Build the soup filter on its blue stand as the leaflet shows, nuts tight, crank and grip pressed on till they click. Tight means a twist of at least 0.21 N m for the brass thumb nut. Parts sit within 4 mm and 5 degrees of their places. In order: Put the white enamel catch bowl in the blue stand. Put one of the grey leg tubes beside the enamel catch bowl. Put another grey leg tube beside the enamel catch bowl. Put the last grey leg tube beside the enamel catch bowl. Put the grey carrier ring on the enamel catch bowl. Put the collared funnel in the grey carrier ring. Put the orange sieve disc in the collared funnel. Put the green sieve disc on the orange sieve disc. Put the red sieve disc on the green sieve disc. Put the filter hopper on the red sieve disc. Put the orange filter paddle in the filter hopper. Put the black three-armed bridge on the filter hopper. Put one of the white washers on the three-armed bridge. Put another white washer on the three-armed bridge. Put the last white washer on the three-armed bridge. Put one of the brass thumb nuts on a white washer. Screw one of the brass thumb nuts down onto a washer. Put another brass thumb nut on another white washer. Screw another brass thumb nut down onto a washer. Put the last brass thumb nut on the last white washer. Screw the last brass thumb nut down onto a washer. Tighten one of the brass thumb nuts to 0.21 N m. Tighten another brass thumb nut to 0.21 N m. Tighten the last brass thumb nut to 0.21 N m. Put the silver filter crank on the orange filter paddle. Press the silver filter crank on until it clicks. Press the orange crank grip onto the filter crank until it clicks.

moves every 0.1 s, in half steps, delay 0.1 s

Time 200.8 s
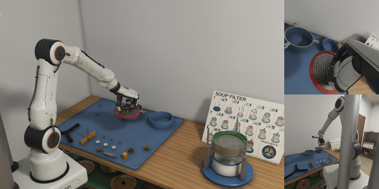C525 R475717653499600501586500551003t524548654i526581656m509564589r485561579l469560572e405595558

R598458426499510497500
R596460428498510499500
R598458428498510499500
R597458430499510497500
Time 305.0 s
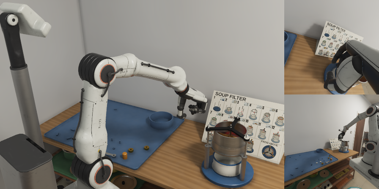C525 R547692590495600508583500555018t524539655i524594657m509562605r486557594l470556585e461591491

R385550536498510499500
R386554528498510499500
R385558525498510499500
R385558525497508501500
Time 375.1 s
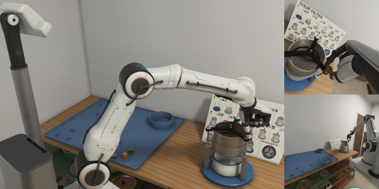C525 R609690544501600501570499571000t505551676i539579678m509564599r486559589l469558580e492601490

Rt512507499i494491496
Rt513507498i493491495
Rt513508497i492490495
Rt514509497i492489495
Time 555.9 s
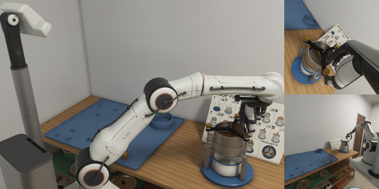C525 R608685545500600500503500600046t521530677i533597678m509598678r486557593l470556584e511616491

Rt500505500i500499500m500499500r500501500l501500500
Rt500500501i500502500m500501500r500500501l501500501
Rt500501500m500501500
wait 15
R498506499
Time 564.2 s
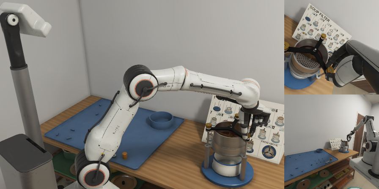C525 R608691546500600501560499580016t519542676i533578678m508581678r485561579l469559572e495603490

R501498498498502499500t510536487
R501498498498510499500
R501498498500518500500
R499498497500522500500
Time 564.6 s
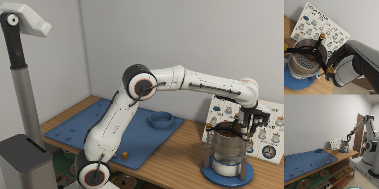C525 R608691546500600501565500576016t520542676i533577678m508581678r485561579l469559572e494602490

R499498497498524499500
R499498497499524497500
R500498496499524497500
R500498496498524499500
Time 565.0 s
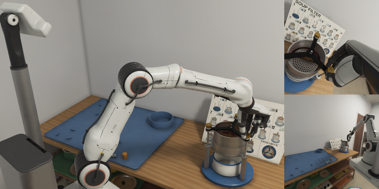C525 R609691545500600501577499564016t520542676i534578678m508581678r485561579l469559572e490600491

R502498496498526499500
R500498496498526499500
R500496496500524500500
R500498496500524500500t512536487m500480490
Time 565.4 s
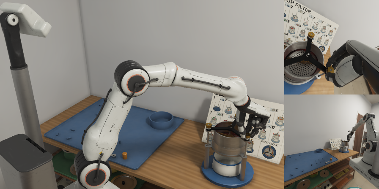C525 R609691545500600501587500549016t518542676i534578678m508581678r485561579l469559572e488599492

R500498496498526499500
R500498496498526499500
R498498499500498500500
hold
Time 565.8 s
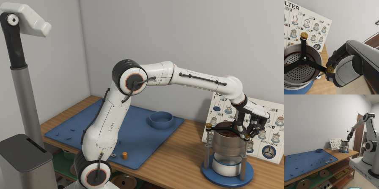C525 R609691545500600501592499540017t518542676i533578678m510582678r485561579l469559572e487599492

Rt515536487i496484493
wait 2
Rt513532490i497485494m498481491
Rt506515496i499493497m499491496
Rt500499500i500501500m499500500
Rm500501500
Rt501499500i499502500m500502500
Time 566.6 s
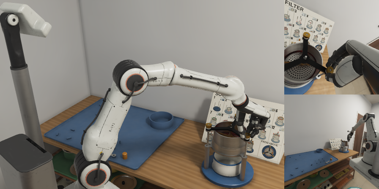C525 R609691545500600501591500542019t518540676i534579678m510582679r485561579l469559572e487599492

R496498498500502500500t501499500i500502500m500502500
Rt501497500i500504500m500503500
Rt502493500i500514500m500512499r500498506l501498505
R499498497t502492500i500517500m500514499r500498505
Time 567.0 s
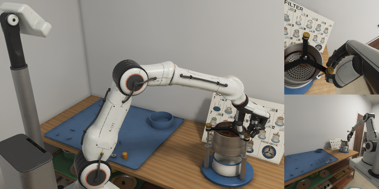C525 R609691545500600501591500541027t519537677i533584678m510586679r485561580l469559572e487599492

Rt502497500i500512500m499510500r500497509l501497508
Rt501502500r501500505l500499505
Rt501503500r500501505l500500504
Rr500500503l501500502
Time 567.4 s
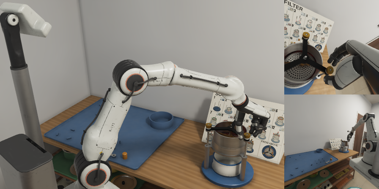C525 R609691545500600501591500541045t521533677i533598678m509599678r486558589l469556580e487599492

Rl501499503
Rr500499502l501500502
Rr500499502l501500502
hold
Rr500499501
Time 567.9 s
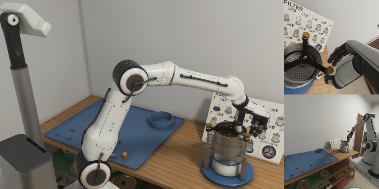C525 R609691545500600501591500541043t521534677i533598678m509599678r486557593l470556585e487599492

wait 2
R498494499
R498488499
R498478499
R496470498
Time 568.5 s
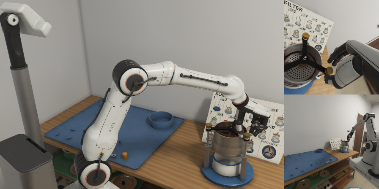C525 R609689545500600501591500541043t521534677i533598678m509599678r486557594l470556585e486599492

R498456504500498500500
R499440513500492500500
R500450522500482500500
R498476530500474500500
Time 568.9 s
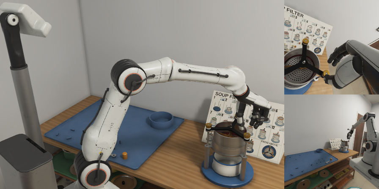C525 R609679548500600501588499548043t521534677i533598678m509599678r486557594l470556585e486598492

R499498539500468500500
R499500548502466501500
R500500552502466501500
R500502552502466501500
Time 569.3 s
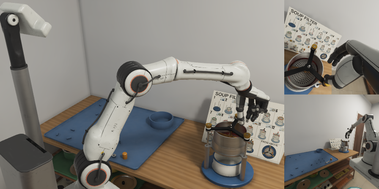C525 R609678556500600500576500565043t521534677i533598678m509599678r486557594l470556585e490601494

R501502550502468501500
R501502544502468501500
R500502546502466501500
R500506552502466501500
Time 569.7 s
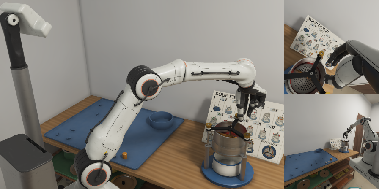C525 R610679569500600500554501584043t521534677i533598678m509599678r486557594l470556585e500609499

R500512561502468501500
R501516570502468501500
R501516565502472501500
R500514552503476499500
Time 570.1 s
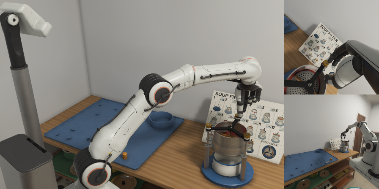C525 R610683583500600499532501595043t521534677i533598678m509599678r486557594l470556585e510620507

R500510537503480499500
R500506526502486501500
R500504515502492501500
hold
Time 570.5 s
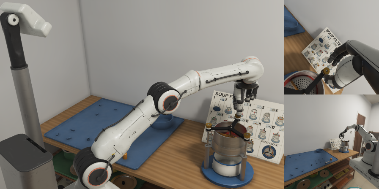C525 R610685589500600500521500598043t521534677i533598678m509599678r486557594l470556585e516629511

R498498499
hold
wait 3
R499498497
hold
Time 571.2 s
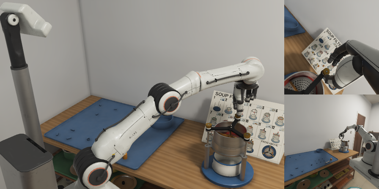C525 R611685589500600500521500598043t521534677i533598678m509599678r486557594l470556585e516629511

hold
hold
R496508498
R496518498
R496522498
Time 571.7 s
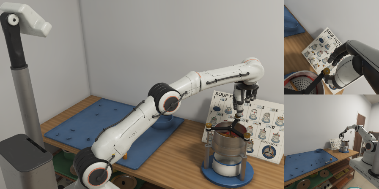C525 R610686589500600500521500598043t521534677i533598678m509599678r486557594l470556585e516629511

R496522498
R498516499498498499500
R498512499
hold
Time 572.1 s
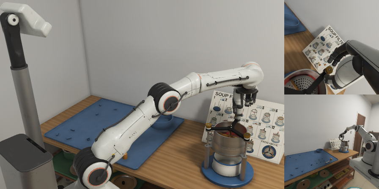C525 R610691589500600499520501598043t521534677i533598678m509599678r486557594l470556585e516629511

hold
hold
R498498499
Rt500503500i500498500m500496499
Rt500505500i500495500m500494499
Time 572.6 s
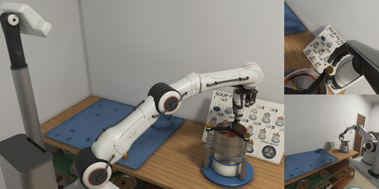C525 R610691589500600499520501598043t521535677i533598678m509599678r486557594l470556585e515629511

Rt500505500
Rt500504500i500495500m500496500
Rt500499500i500495500m500496500
Ri500495500m500496500
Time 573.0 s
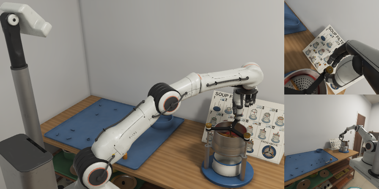C525 R610691589500600499520501598031t521539677i533591678m509591678r486557594l470556585e515629511

Ri500495500m500496500
Ri500495500m500496500
Ri500495500m500496500
Ri500495500m500496500
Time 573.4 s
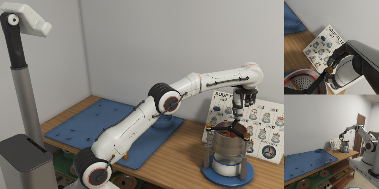C525 R610691590500600499520501598026t521538677i533585678m509586678r486557594l470556585e515629511

Ri500495500m500496500
Ri500494500m500496500
Ri500500499m500496500
Rt500502500i500498499m501500500
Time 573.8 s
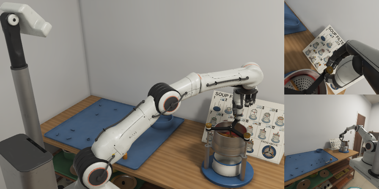C525 R610691590500600499520501598023t521537677i534581679m509582678r486557594l470556585e515629511

Rt501515497i498492497m500495497r500500498l500500498
Rt502526493i497487496m499490495r500500496l500500496
Rt502522494i498488496r500500496l501500496
Rt503524493i498486495m499490495r500500496l501501496
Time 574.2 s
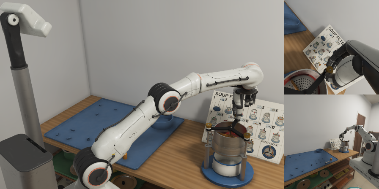C525 R610691590500600499520501598018t521541676i534580678m509581677r486557590l470556581e515629511

Rr500500496l501501496
Rr500501496
Ri496487495m500491496r500501496l500501497
Rr500501496l500501497
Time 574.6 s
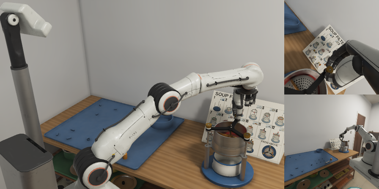C525 R610691589500600499520501598017t521541676i535580678m508580677r486557585l470557577e515629511

hold
R498498499500506500500r499501497l500501497
R498498499500514500500
R498498499501520498500t503524493r499502498l500501498
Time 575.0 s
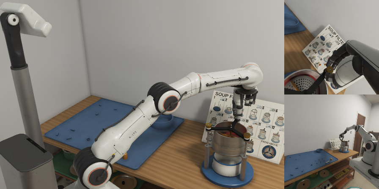C525 R610691590499600500525501597018t520541676i534580678m509580677r486558581l469559573e514627511

R498498499501522498500
R498498499501522498500
R501498498500524500500t505524493r500502499
R501498498498524499500
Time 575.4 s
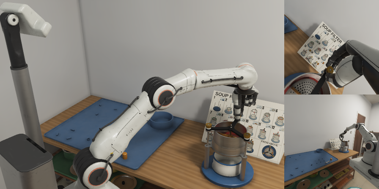C525 R610691590499600500541500591018t518541676i534579678m509581677r486560580l469559572e510621510

R501498498499524497500
R499498497499524497500t508528492i497486495m499488495
R501498498501524498500t509531490i497485494m499487494
R502498496501524498500t509530490
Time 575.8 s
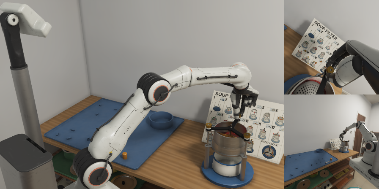C525 R610691590500600500554500584017t518542676i534578678m509581677r486561579l469559572e506618510

R502498496498524499500t509531489m499486493
R501496498498524499500t510534488i495484493m499484492
R502496496499526497500t511534488
R502496496499520497500t513534488
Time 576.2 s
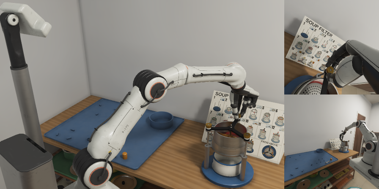C525 R610691590500600500570500571016t515542676i533578677m510582677r486561579l469559572e502614510

Rt514534488
hold
R502498496500502500500
hold
Rt515535488
R502498496498506499500
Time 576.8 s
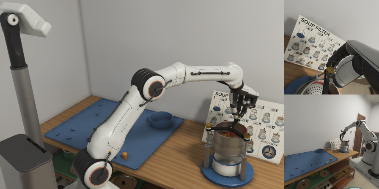C525 R610691590500600500573500569017t516542676i533578677m510582677r486561579l469559572e501614510

R500498496498516499500
R500498496500522500500
R500498496500524500500
R500498496498524499500
